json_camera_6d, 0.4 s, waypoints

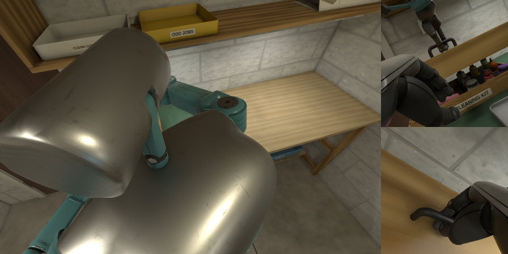R -362 -52 913, 6 69 72, 11 -72 68, 0, tips 14 53 120, 22 49 123, 4 50 123. L -361 157 839, 29 6 95, 22 97 -13, 20, tips 15 -30 124, 21 -64 125, 4 -65 125. Base. Camera 1609, -6 -66 -75
{"right": {"position": [-0.362, -0.052, 0.913], "rotation": [-0.992, -0.038, 0.117, 0.108, -0.722, 0.683], "gripper": 0.000, "thumb": [0.014, 0.053, 0.120], "index": [0.022, 0.049, 0.123], "middle": [0.004, 0.050, 0.123]}, "left": {"position": [-0.361, 0.157, 0.839], "rotation": [0.930, -0.249, -0.270, 0.221, 0.967, -0.130], "gripper": 0.020, "thumb": [0.015, -0.030, 0.124], "index": [0.021, -0.064, 0.125], "middle": [0.004, -0.065, 0.125]}, "base": [0.000, 0.000, 0.000]}

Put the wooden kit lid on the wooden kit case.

{"right": {"position": [-0.362, -0.050, 0.916], "rotation": [-0.993, -0.036, 0.111, 0.102, -0.728, 0.678], "gripper": 0.000, "thumb": [0.018, 0.070, 0.110], "index": [0.019, 0.034, 0.115], "middle": [0.005, 0.043, 0.120]}, "left": {"position": [-0.362, 0.156, 0.839], "rotation": [0.931, -0.249, -0.268, 0.221, 0.967, -0.130], "gripper": 0.020, "thumb": [0.015, -0.030, 0.124], "index": [0.021, -0.064, 0.125], "middle": [0.004, -0.065, 0.125]}, "base": [0.000, 0.000, 0.000]}
